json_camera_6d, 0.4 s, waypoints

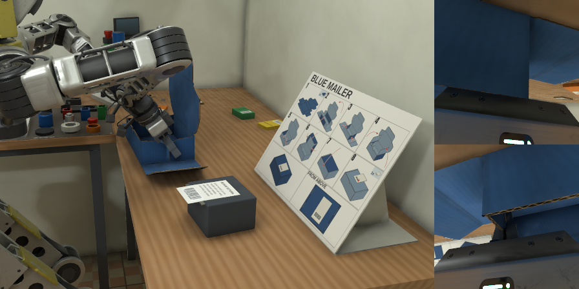R -114 21 1344, 50 74 45, -32 -33 89, 2. L -188 -46 1545, 57 68 46, -32 -33 89, 2. Base. Camera 527, 2 -94 -35
{"right": {"position": [-0.114, 0.021, 1.344], "rotation": [-0.805, 0.588, -0.077, -0.325, -0.328, 0.887], "gripper": 0.002}, "left": {"position": [-0.188, -0.046, 1.545], "rotation": [-0.754, 0.656, -0.035, -0.325, -0.326, 0.888], "gripper": 0.002}, "base": [0.000, 0.000, 0.000]}

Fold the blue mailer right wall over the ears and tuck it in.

{"right": {"position": [-0.114, 0.019, 1.344], "rotation": [-0.805, 0.590, -0.068, -0.324, -0.340, 0.883], "gripper": 0.032}, "left": {"position": [-0.188, -0.043, 1.549], "rotation": [-0.754, 0.656, -0.036, -0.328, -0.329, 0.886], "gripper": 0.000}, "base": [0.000, 0.000, 0.000]}
